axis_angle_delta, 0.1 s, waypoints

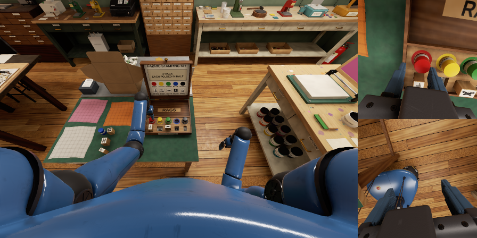R 360 -330 872, 0 0 -100, 0 -100 0, 94. L 589 227 893, 1 0 -100, -4 -100 0, 46. Base. Head 0 58. Camera 99 0 1657, 53 0 -85, 0 -100 0

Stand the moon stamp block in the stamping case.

right position: -0.1 0.0 0.0
left position: -0.9 2.8 1.0; rotation: -0.04 0.04 -1.00 7.4
base: 0.0 0.0 0.0
head: 0.2 0.0
